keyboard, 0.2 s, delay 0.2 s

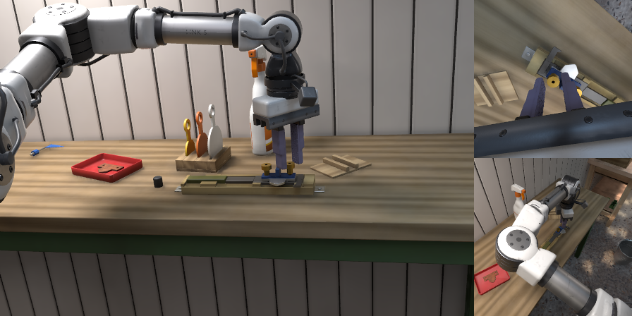R 64 340 891, 0 100 0, -83 0 -55, 26. Base. Camera 401, -3 35 94, 100 9 0

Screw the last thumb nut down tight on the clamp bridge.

> q4 x14
